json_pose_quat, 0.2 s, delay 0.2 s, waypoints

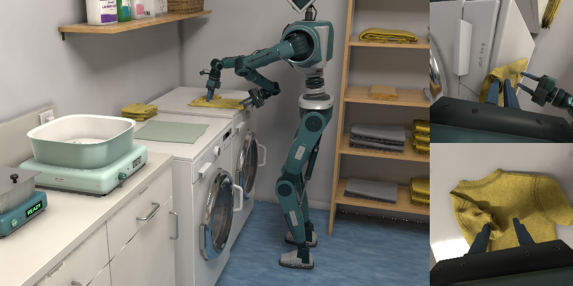R 589 -117 31, 23 -1 -97, -2 -100 0, 49. L 379 -57 24, 87 0 -49, 49 -2 87, 11. Base. Camera -182 2545 703, 25 -91 -32, -96 -27 0
{"right": {"position": [0.589, -0.117, 0.031], "rotation": [0.003, 0.993, -0.009, 0.114], "gripper": 0.049}, "left": {"position": [0.379, -0.057, 0.024], "rotation": [0.353, 0.618, 0.604, 0.358], "gripper": 0.011}, "base": [0.000, 0.000, 0.000]}

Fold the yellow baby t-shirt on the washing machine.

{"right": {"position": [0.586, -0.118, 0.049], "rotation": [0.002, 0.993, -0.009, 0.118]}, "left": {"position": [0.366, -0.058, 0.026], "rotation": [0.356, 0.617, 0.605, 0.356], "gripper": 0.014}}
